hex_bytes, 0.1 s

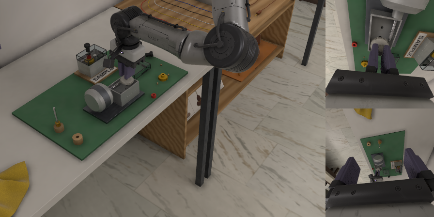R -407 463 750, 0 100 0, -79 0 61, 94. L -116 728 984, -9 100 3, -79 -9 61, 10. Camera 833, -1 67 75, 100 1 0

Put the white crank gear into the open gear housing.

8008008008008008000007FD7FE829800800800FFF
